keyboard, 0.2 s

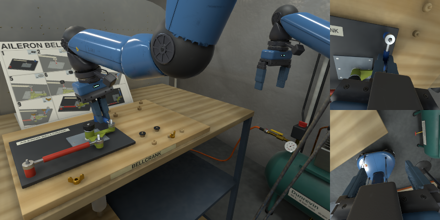R 386 177 706, 0 100 0, 94 0 35, 94. L -187 249 558, 14 98 13, 73 -19 66, 11. Camera 308, 1 37 93, 100 -2 0

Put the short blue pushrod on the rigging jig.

L> d1 f1 z10
